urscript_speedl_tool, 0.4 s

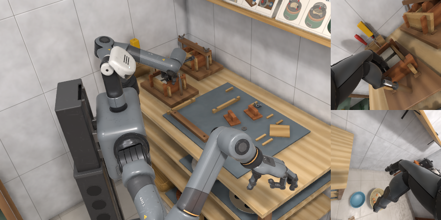R 212 878 751, 1 100 -1, 100 -1 -3, 96, tips 17 -13 122, 29 106 123, 6 107 125, -13 40 67. L -95 1060 1669, -3 100 1, 56 2 -83, 19, tips 16 -29 124, 25 -65 124, 6 -65 125, -13 -40 65. Base. Camera 1163, -7 60 80, 99 12 0

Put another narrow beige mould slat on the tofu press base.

speedl(in_tool([0.000, 0.000, 0.000, 0.00, 0.00, 0.00]), a=5) # right
rq_move(0) # right
set_thumb([0.000, 0.000, 0.000]) # right
set_index([0.000, 0.000, 0.000]) # right
set_middle([0.000, 0.000, 0.000]) # right
set_ring([0.000, 0.000, 0.000]) # right
speedl(in_tool([0.011, 0.012, -0.101, 0.00, 0.00, 0.15]), a=5) # left
rq_move(204) # left
set_thumb([0.000, 0.000, 0.000]) # left
set_index([0.000, 0.000, 0.000]) # left
set_middle([0.000, 0.000, 0.000]) # left
set_ring([0.001, 0.001, 0.002]) # left
set_base([0.000, 0.000, 0.000])
